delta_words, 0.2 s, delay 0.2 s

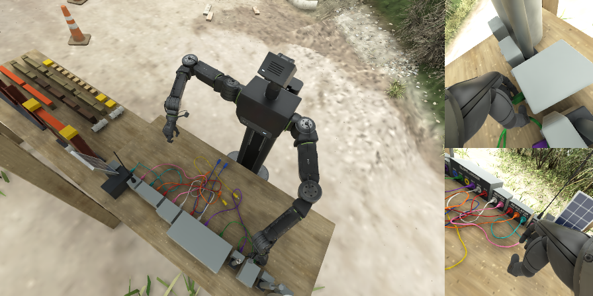R -177 1012 666, 23 97 -13, -49 0 -87, 15, tips 14 20 91, 14 59 92, 5 37 62, -9 34 55, -19 34 49. L 252 1145 76, -41 91 2, -80 -37 48, 13, tips 14 -22 91, 14 -57 91, 5 -37 61, -8 -33 53, -18 -34 47. Base. Camera 1182, 8 85 52, 100 -9 0

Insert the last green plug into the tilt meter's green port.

R right 0t500500500m500500500r500500500l501500499 L right 11 up 34 away 16 tipaway 0 close 1t500501500i500499500m500500502r500499502l500500502 B500500500
